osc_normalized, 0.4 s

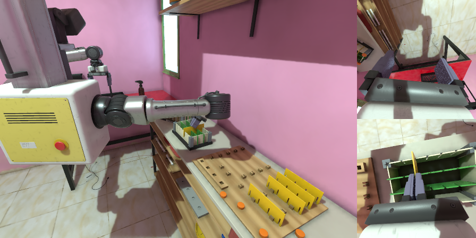R 337 -545 106, -24 52 -82, 90 43 1, 2. L 449 12 336, 0 0 -100, 0 100 0, 94. Base. Camera -563 -456 557, 91 0 -41, 0 -100 -1

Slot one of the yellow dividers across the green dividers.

[0.001, 0.001, -0.057, 0.000, 0.000, 0.000, 0.99, 0.000, 0.000, 0.000, 0.000, 0.000, 0.000, -1.00, 0.000, 0.000, 0.000]
